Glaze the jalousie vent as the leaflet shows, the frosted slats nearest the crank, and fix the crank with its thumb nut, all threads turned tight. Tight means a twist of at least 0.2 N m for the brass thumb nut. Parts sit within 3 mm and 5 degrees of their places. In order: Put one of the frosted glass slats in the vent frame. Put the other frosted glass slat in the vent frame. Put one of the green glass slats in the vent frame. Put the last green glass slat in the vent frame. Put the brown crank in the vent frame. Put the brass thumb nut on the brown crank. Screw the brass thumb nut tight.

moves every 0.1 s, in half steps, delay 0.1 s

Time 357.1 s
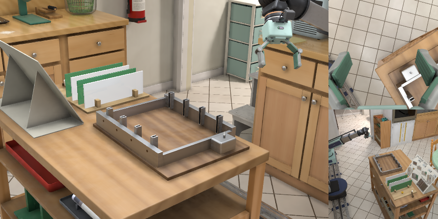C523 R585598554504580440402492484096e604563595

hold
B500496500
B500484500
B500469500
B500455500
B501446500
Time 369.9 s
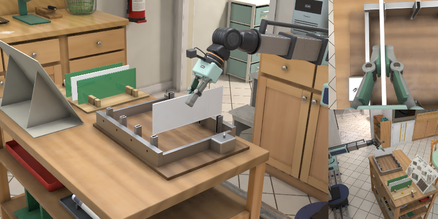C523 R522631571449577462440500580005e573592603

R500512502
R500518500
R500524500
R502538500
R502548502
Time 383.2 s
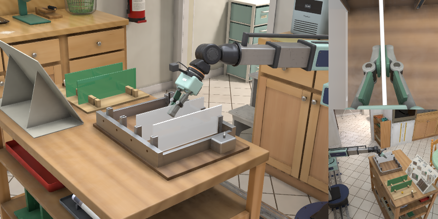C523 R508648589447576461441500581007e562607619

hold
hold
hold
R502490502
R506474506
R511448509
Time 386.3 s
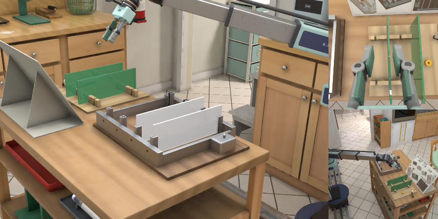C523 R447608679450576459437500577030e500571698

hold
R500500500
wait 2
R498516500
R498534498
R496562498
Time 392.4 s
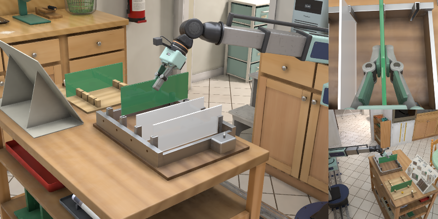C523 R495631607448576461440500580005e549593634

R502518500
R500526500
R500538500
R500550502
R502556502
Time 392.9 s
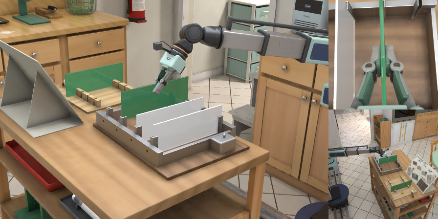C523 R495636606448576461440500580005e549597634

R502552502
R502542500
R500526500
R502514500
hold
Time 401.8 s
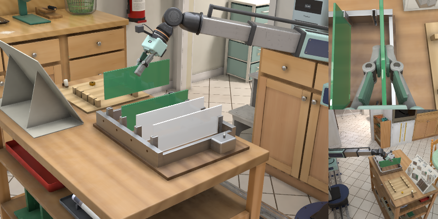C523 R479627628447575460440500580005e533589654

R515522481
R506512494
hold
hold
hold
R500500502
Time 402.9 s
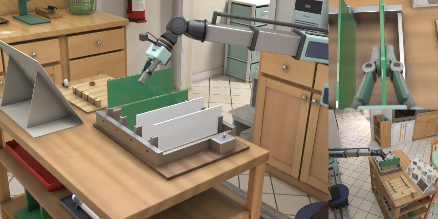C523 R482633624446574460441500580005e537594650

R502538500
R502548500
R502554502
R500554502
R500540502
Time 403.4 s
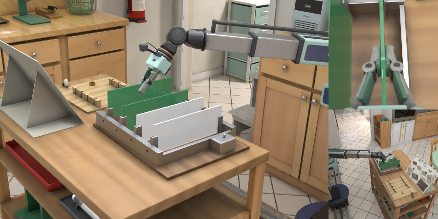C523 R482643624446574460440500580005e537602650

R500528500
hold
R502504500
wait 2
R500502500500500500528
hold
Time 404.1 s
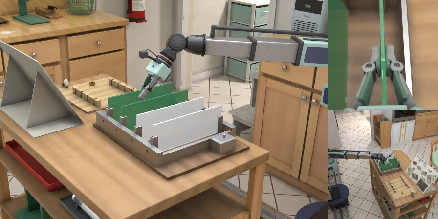C523 R482648624446574460440500580005e537608650

hold
hold
hold
hold
R502492502
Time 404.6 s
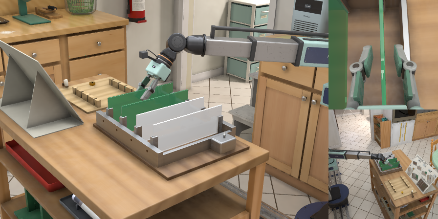C523 R482648624446574460440500580034e537608650

R504478504
R506458506
R511436507
R513418509
R517404511
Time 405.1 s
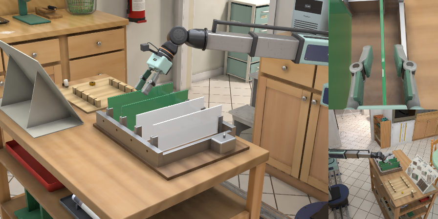C523 R483640625446574460440500580034e538602650

R515400511
R515406511
R513424509
R508444505
R504464504
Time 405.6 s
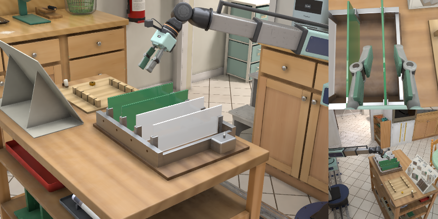C523 R486620628446574460441500580034e541584652

R502482502
hold
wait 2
B500499500
B500493500
B500484500
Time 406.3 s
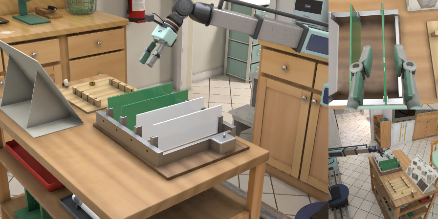C523 R487617628446574460440500580034e542580653

B501474500
B501466500
B500459500
B500453499
B500446499
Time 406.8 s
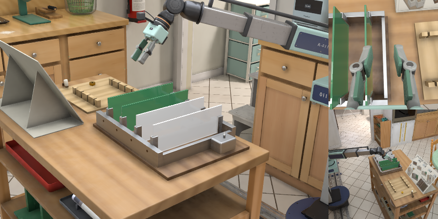C523 R477617639446574460441500580034e532580664

B500441500
B501436500
B501433500
B500431499
B500430499
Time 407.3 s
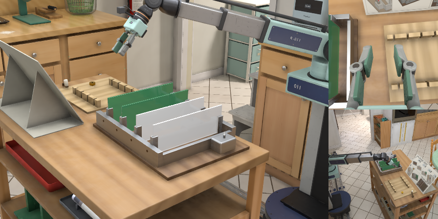C523 R457617665446574460441500580034e512580690

B501430500
B501430500
B500432500
B500436499
B501440499
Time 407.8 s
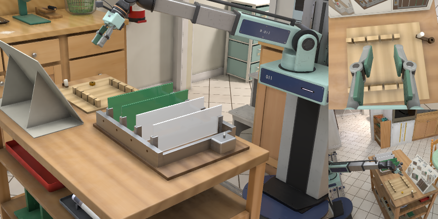C523 R433617695446574460441500581034e488580719

B501445500
B501450500
B500457500
B500465500
B501473500
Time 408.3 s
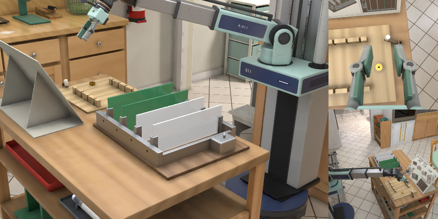C523 R414617717446574460441500581034e469580742

B500481500
B500489500
hold
hold
hold
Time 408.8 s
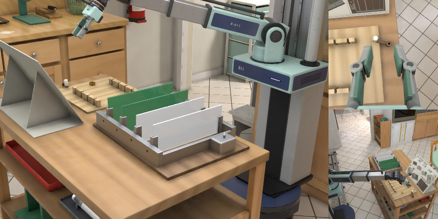C523 R408617724446574460441500581034e463580749

hold
hold
R490506499506492502500
R480510498512484503500
R473516494523470508500
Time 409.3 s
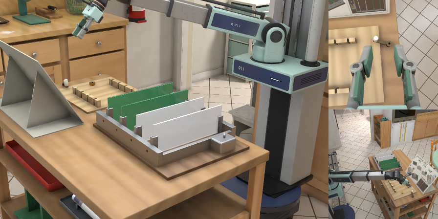C523 R408617724446574460440499580034e463581748

R473514494531458512500
R478514496537446517500
R480514498542438519500
R482514497544432519500
R484512497544430519500
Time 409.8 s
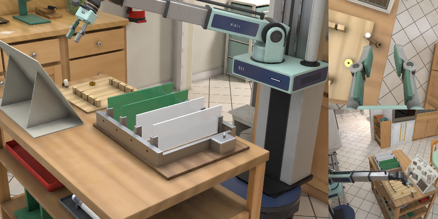C523 R403620723451578461419476553034e455581747

R484514497542428519500
R486514497540428519500
R486514497540428519500
R486514497538428519500
R486514499538426519500
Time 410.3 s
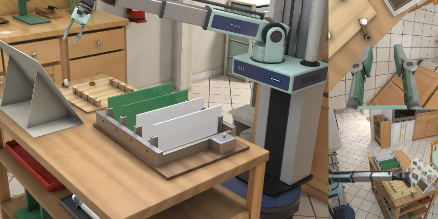C523 R399623722460584463411455493034e446581745

R486514499536424517500
R486514499534424517500
R486514499533424515500
R488516499531424516500
R488516497529422516500
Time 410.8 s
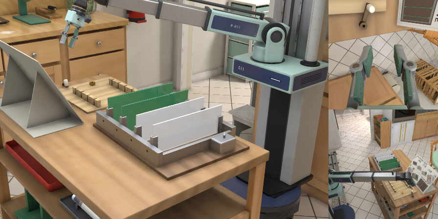C523 R396626722469589466439454436034e439581744

R490516497527422514500
R488516499527420514500
R490516499525420514500
R490518499523420514500
R492518499521420512500
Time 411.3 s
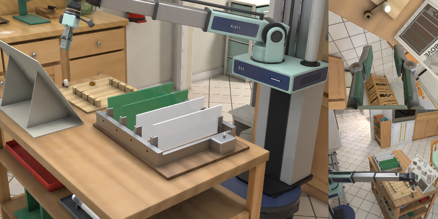C523 R394630722478592469494467406034e431582742

R490518499521418510500
R490518499519418511500
R492518499517418511500
R494518498515418511500
R494518498515416509500
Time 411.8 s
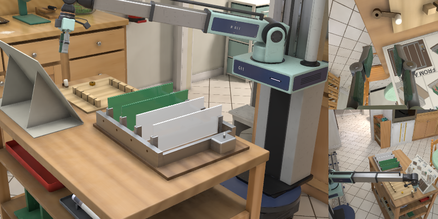C523 R392634721488595473554483417034e423584740

R492520499513416509500
R494520498511416507500
R494520498509416507500
R496520500506416505500
R494520500504416506500
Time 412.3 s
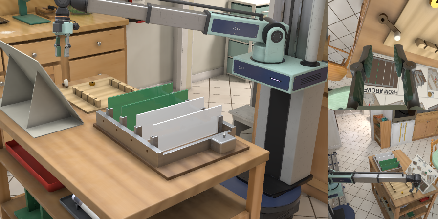C523 R390638721498597477594494466034e416587737

R496522500504416504500
R496524498502416504500
R496530498500420502500
R496542500498434500500
R496552500498452498500
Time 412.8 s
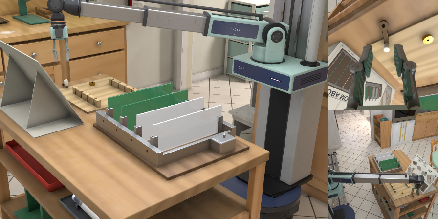C523 R389644721508598481596498529034e409591735

R498550500500474498500
R498540500
R500522500
R500510500500500500500
hold
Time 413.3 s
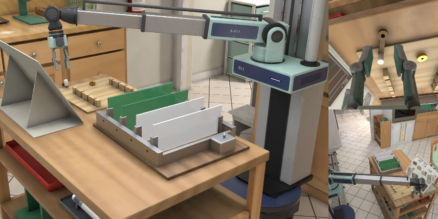C523 R389653721513598483587497549034e406600734

R500500500
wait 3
R502514498
R504528496
R505550492502500500500
R507560489
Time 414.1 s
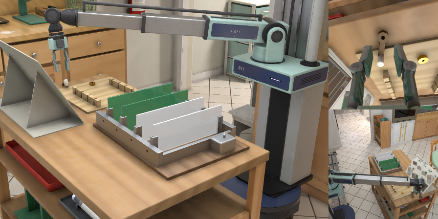C523 R389655721513598483587497549034e406602733

R509562487
R509556489
R505542492500502500500
R504528496
R502516498
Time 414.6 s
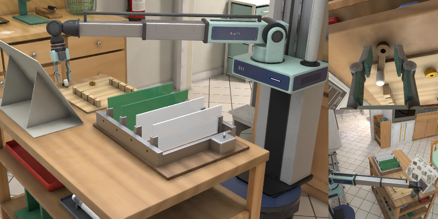C523 R391668718513598484587496549034e408613731

hold
hold
hold
R500500500500500500466
hold
hold
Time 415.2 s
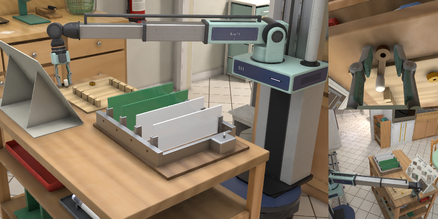C523 R391670718513598484588496548034e408615731

hold
hold
hold
R500498500
R500482500
R500458500
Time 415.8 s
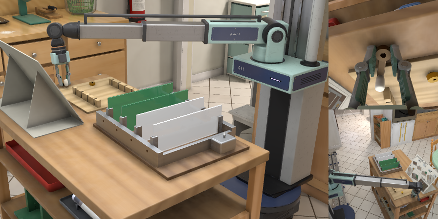C523 R391669718513598484588496548023e408615731

R502426498500500502500
R506398496500500506500
R515374485499502510500
R528364474499506512500
R546368454499512512500
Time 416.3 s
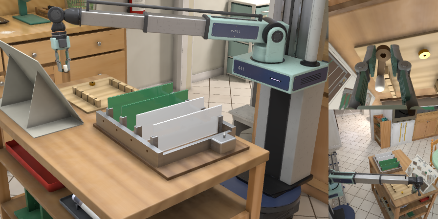C523 R392650717509598483588500547023e411599730

R563382437499516512500
R580406419498520520500
R591428406492526531500
R600450400485530541500
R604464395476532548500
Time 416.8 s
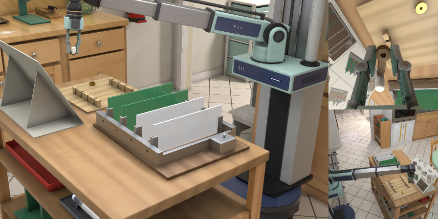C523 R408627701490598481593516534023e433578719

R606480391468532551500
R605488389462532549500
R607494389459530541500
R610496391458528531500
R610498391463524513500
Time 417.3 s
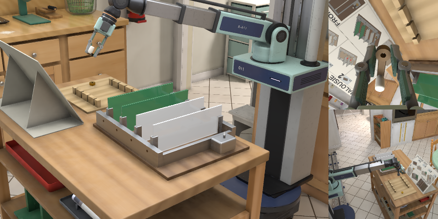C523 R432623677452580465585552502023e478582706

R612498393466522497500
R612500391471520484500
R612500391472520480500
R612500391474520478500
R612500393474518478500
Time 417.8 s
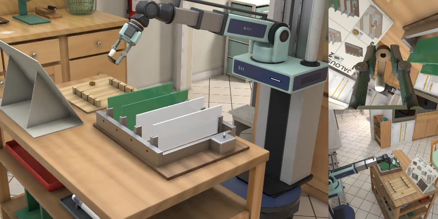C523 R457623653448573456586545475023e506587692

R612500393476518476500
R612500393476518476500
R612500391476518476500
R614500390476518474500
R614500390478518474500
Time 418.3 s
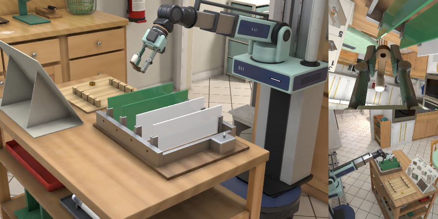C523 R483623629454573450586523455023e525587675

R614500392482518471500
R612500393487518467500
R612502393497520462500
R614502394514522453500
R616504394530522447500
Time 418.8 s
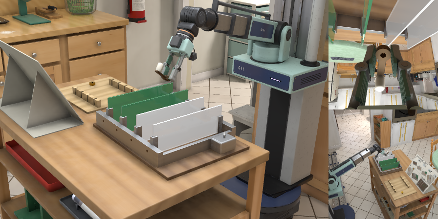C523 R508623605465579449581498441023e541586656

R616502394542522446500
R614500396550518452500
R614500396553512460500
R612504399552506468500
R605528403540502477500
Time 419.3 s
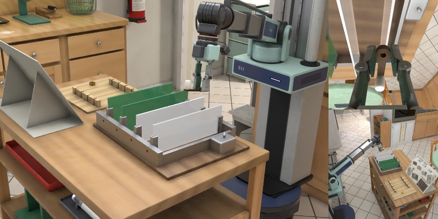C523 R534624582491598483569493428023e549575618

R591554414527498486500
R565582439515496493500
R537596465
R515586485502498498500
R506564496
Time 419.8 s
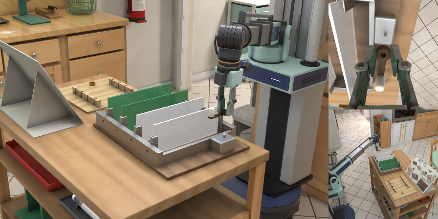C523 R550639568500600500570500428023e559584591

R502534500
hold
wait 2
R500500500
R500504498
R500508496500498500500
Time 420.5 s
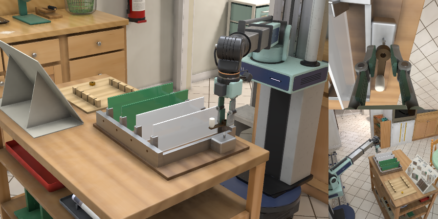C523 R550645567500600500570500428023e559592591

R500510496
R500512498
R500512500
R500512500
R500512500
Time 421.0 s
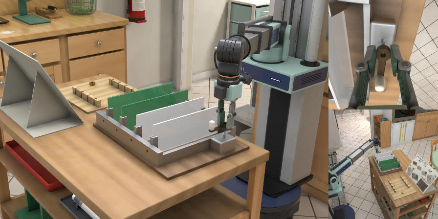C523 R550647567500600500570500429023e559594590

R500512500
R500512500
R500512500
R500512500
R500512500
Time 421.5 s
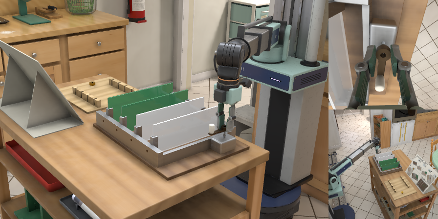C523 R550650567500600500570500429023e559596590

R500512500
R500512500
R500512500
R500512500
R500512500
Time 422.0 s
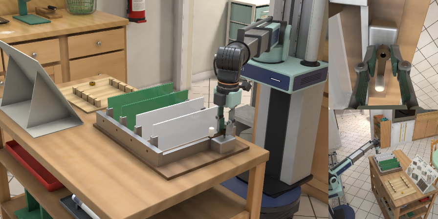C523 R550653567500600500570500429023e559599590

R500512500
R500512500
R500512500
R500512500
R500512500
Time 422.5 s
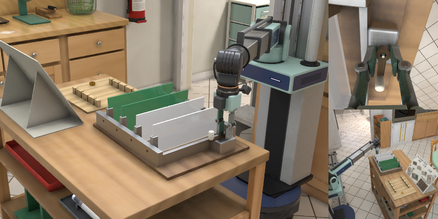C523 R550656567500600500570500429023e559601590

hold
R500500500
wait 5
R500500500500500500513
hold
hold
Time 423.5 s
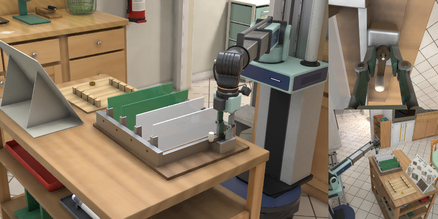C523 R550657567500600500570500429023e559602590

hold
hold
R502486500
R502466500
R498432502498500502500
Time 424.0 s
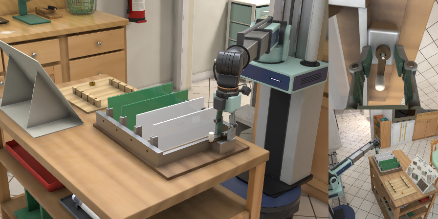C523 R550655567500600500570500429036e559602590

R495402506494500502500
R476390526488500505500
R452394554481498510500
R425424584469496517500
R406458604458494525500
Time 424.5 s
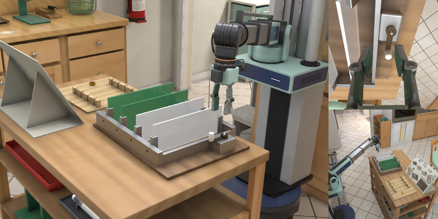C523 R545635572496600491571497430036e558585597

R399484615451490534500
R395496617449486542500
R393496619454484550500
R393496619460484555500
R393498619474486552500
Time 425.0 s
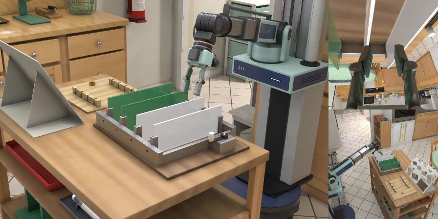C523 R522631597472585456579494439036e551587639

R393498621491488543500
R394500623507490534500
R394500623516490527500
R396502623522490524500
R394502623524492522500
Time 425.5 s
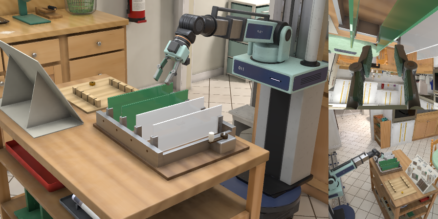C523 R498630624454574450584516447036e542594669

R394502623524492520500
R396500623526492520500
R396500623526492518500
R396500623528492518500
R396500625531492510500
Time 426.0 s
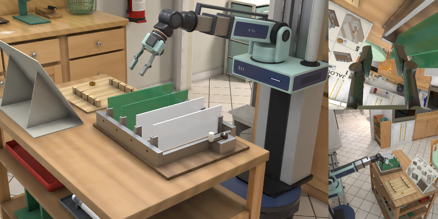C523 R475631651446574460583537458036e527594687

R396502625536490499500
R398502625541488483500
R398504625545486466500
R400506625546486452500
R402506624544486444500
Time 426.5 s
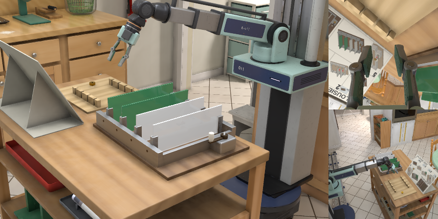C523 R451631679457588478590539478036e502588701

R402510624535490441500
R404514624527494442500
R405528618518500454500
R411546610512506469500
R434566580
